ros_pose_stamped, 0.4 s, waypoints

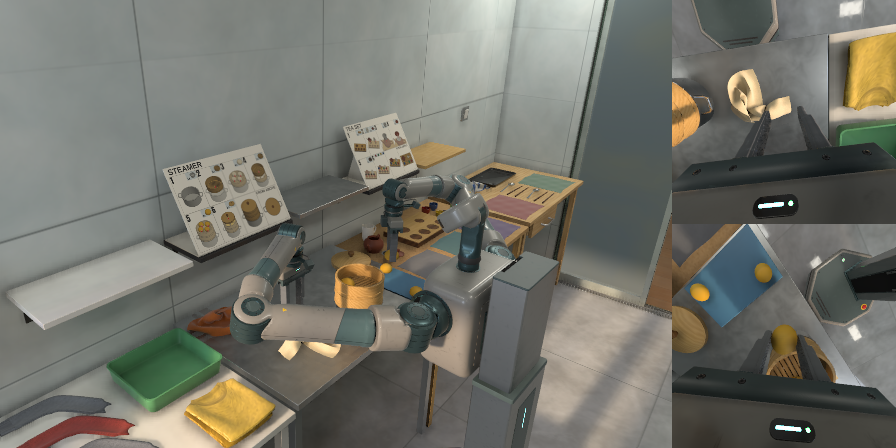R 454 -185 235, 0 -1 -100, -73 68 0, 46. L 500 278 197, -1 0 -100, -4 100 0, 50. Base. Camera -549 1257 1126, 61 -68 -40, -74 -67 1
right_pose: {position: {x: 0.4543, y: -0.1851, z: 0.2352}, orientation: {x: 0.399, y: -0.917, z: 0.002, w: 0.003}}
right_gripper: {position: 0.0460}
left_pose: {position: {x: 0.5002, y: 0.2779, z: 0.1975}, orientation: {x: 0.022, y: -1.000, z: 0.000, w: 0.003}}
left_gripper: {position: 0.0498}
base: {forward: 0.0000, left: 0.0000, turn_left: 0.000}

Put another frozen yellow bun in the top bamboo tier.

right_pose: {position: {x: 0.4650, y: -0.0872, z: 0.2276}, orientation: {x: 0.399, y: -0.917, z: -0.001, w: 0.001}}
right_gripper: {position: 0.0457}
left_pose: {position: {x: 0.5000, y: 0.2783, z: 0.1975}, orientation: {x: 0.022, y: -1.000, z: 0.000, w: 0.003}}
base: {forward: 0.0000, left: -0.0001, turn_left: 0.000}
